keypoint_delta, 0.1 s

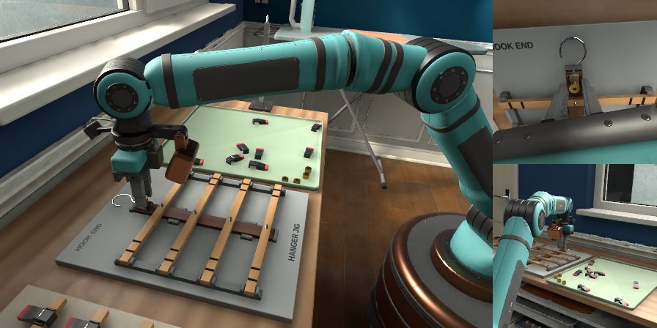R -188 415 505, 0 100 0, 6 0 100, 23. Base. Camera 467, 2 55 84, 100 -4 0

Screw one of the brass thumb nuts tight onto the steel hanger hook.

R500501500501500512499499488
